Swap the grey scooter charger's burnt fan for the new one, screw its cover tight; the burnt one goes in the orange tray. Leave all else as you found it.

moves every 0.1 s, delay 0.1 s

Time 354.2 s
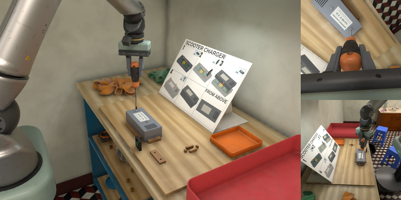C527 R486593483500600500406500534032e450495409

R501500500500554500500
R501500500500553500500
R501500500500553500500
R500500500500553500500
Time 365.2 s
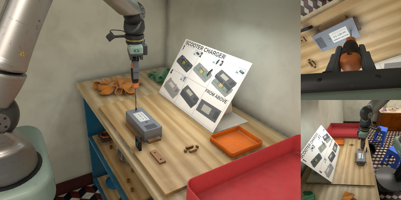C527 R486594483500600500472500596032e445495413

R500503501501445500500
R500503501501445499500
R500503501501445500500
R500503501501445500500e514504491
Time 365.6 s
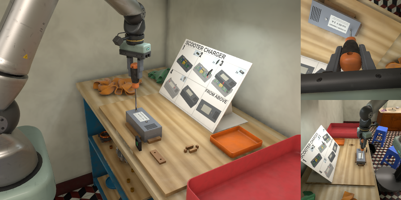C527 R486594483500600499406500534032e450496410

R499503501501445500500
R500504500501445500500
R500504500501445500500
R500504500501444501500
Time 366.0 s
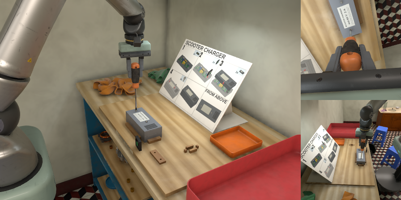C527 R486594482500600499407500462032e454497407

R500504500500444501500
R500504500500445500500
R500504500501445500500
R500504500501445501500
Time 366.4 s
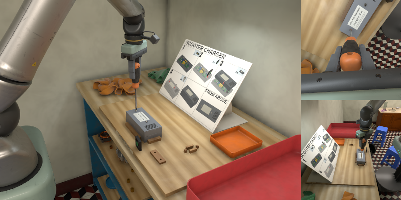C527 R486594482501600499477500403032e462500403

R501504500500445501500e521512490
R501504500500445501500e522514490
R501504500500445501500e521514490
R500504500500449500500
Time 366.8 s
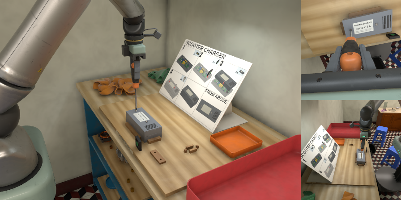C527 R486594482500600499548499412032e468503400

R501504500500468500500
R501504499501488501500
hold
R500504500500500500500
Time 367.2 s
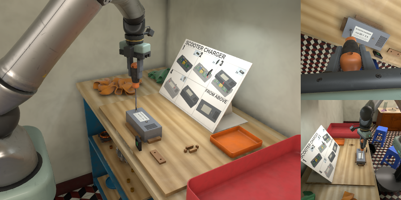C527 R486594482500600500584500445032e473507397

hold
R500503500500501500500
R500499500500505500500
R500495500500513500500
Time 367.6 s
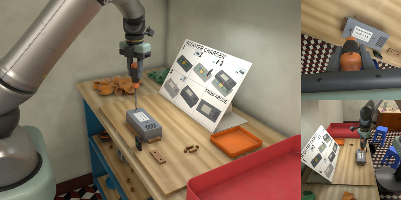C527 R486594482500600500583500445032e473507397

R500495500500530500500
R499497500500546500500
R500499501500552500500
R500499501500553500500
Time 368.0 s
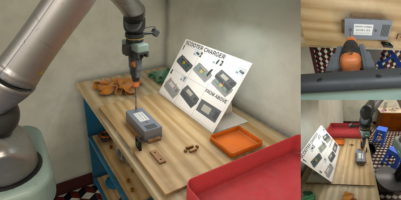C527 R486592482500600500552500414032e468503399

R500500500500553500500
R499500501500553499500
R499500500500553500500
R500500501500553500500
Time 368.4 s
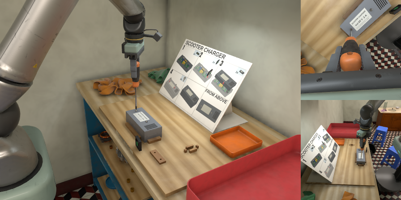C527 R486592482500600500473500404032e460499403

R501500500500553500500
R500500501500553500500
R500499500500553500500
R500499500500553500500e492498506
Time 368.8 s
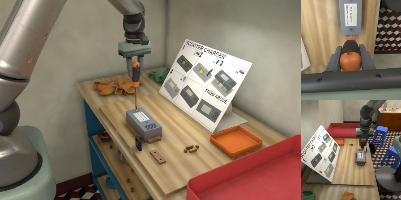C527 R486592483500600500411500454032e454496406

R500500501500554500500
R501500501500554500500
R500500500500553500500
R500500499500553500500
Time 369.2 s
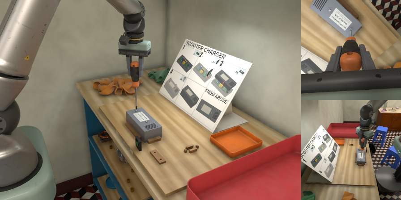C527 R486592483500600500410500544032e449495410

R500500500500553500500
R501500500500553500500
R501500500500554500500
R500499500501554500500
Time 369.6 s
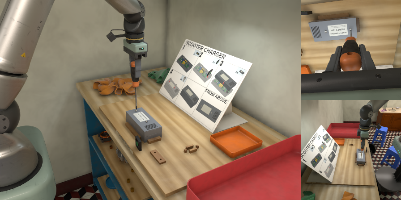C527 R486593483500600500471500596032e444495413

R500500500501553500500
R500500499500553500500
R500500499500553500500
R500500500500554500500
